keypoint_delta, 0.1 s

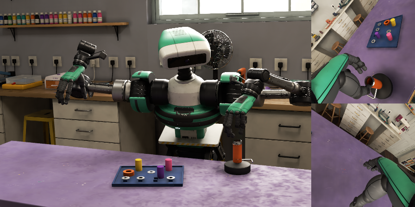R -335 340 1885, 0 100 0, -55 0 -84, 96, tips 15 -12 123, 21 106 124, 4 106 125, -13 107 122, -28 104 102. L 271 437 1645, -1 100 0, 76 0 65, 38, tips 15 -20 124, 24 -73 126, 6 -73 125, -10 -40 66, -22 -39 59. Base. Camera 1401, -1 19 98, 100 3 0

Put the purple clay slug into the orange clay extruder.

R500500500 L471484493t500500500i500500500m500500500r500500499l500500500 B500500500
